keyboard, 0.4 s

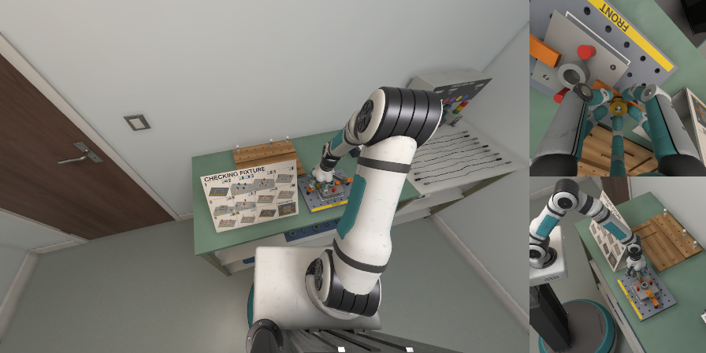R 279 772 505, 0 100 0, -100 0 5, 34, tips 0 -25 146, 24 -8 147, 15 20 147, -15 20 147, -24 -8 146. Base. Camera 861, 0 81 59, 100 0 0

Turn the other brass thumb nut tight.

> r1 q45
